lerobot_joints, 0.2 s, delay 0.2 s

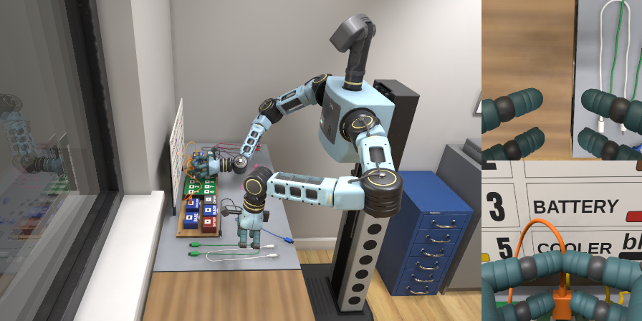R joints 54 30 -100 78 -44 -63 -145, 643 -146 96, 100 0 -4, 0 -100 0, 0, tips 19 -4 107, 19 6 107, -19 13 107, -19 -12 107. L joints 61 81 -72 111 -101 76 -60, 437 379 133, 12 0 -99, 0 -100 0, 27, tips 19 21 109, 19 -21 109, -19 -21 109, -19 21 109. Torso joints 738. Base. Camera 524 1173 854, -7 -87 -48, -100 6 4
{"right_j1.pos": 54.5, "right_j2.pos": 30.3, "right_j3.pos": -100.3, "right_j4.pos": 78.4, "right_j5.pos": -44.0, "right_j6.pos": -62.9, "right_j7.pos": -145.0, "right_grip.pos": 0, "right_thumb_x.pos": 18.6, "right_thumb_y.pos": -4.1, "right_thumb_z.pos": 106.8, "right_index_x.pos": 18.6, "right_index_y.pos": 5.7, "right_index_z.pos": 106.9, "right_middle_x.pos": -18.6, "right_middle_y.pos": 12.9, "right_middle_z.pos": 106.8, "right_ring_x.pos": -18.6, "right_ring_y.pos": -12.5, "right_ring_z.pos": 106.9, "left_j1.pos": 60.7, "left_j2.pos": 81.5, "left_j3.pos": -71.6, "left_j4.pos": 111.2, "left_j5.pos": -101.3, "left_j6.pos": 75.5, "left_j7.pos": -59.5, "left_grip.pos": 24, "left_thumb_x.pos": 18.6, "left_thumb_y.pos": 21.4, "left_thumb_z.pos": 108.8, "left_index_x.pos": 18.6, "left_index_y.pos": -21.3, "left_index_z.pos": 109.3, "left_middle_x.pos": -18.6, "left_middle_y.pos": -21.5, "left_middle_z.pos": 109.1, "left_ring_x.pos": -18.6, "left_ring_y.pos": 21.0, "left_ring_z.pos": 109.1, "t1.pos": 738.2, "forward.pos": 0.0, "left.pos": 0.0, "turn_left.pos": 0.0}

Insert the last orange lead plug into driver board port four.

{"right_j1.pos": 53.8, "right_j2.pos": 28.6, "right_j3.pos": -101.0, "right_j4.pos": 75.0, "right_j5.pos": -44.9, "right_j6.pos": -61.8, "right_j7.pos": -144.4, "right_grip.pos": 0, "right_thumb_x.pos": 18.6, "right_thumb_y.pos": 6.4, "right_thumb_z.pos": 97.6, "right_index_x.pos": 18.6, "right_index_y.pos": -10.3, "right_index_z.pos": 91.5, "right_middle_x.pos": -18.6, "right_middle_y.pos": -4.1, "right_middle_z.pos": 92.0, "right_ring_x.pos": -18.6, "right_ring_y.pos": 4.5, "right_ring_z.pos": 92.1, "left_j1.pos": 60.7, "left_j2.pos": 81.4, "left_j3.pos": -71.6, "left_j4.pos": 111.1, "left_j5.pos": -101.3, "left_j6.pos": 75.5, "left_j7.pos": -59.5, "left_grip.pos": 24, "left_thumb_x.pos": 18.6, "left_thumb_y.pos": 21.5, "left_thumb_z.pos": 108.9, "left_index_x.pos": 18.6, "left_index_y.pos": -21.5, "left_index_z.pos": 109.4, "left_middle_x.pos": -18.6, "left_middle_y.pos": -21.5, "left_middle_z.pos": 109.1, "left_ring_x.pos": -18.6, "left_ring_y.pos": 21.5, "left_ring_z.pos": 109.5, "t1.pos": 738.2, "forward.pos": 0.0, "left.pos": 0.0, "turn_left.pos": 0.0}
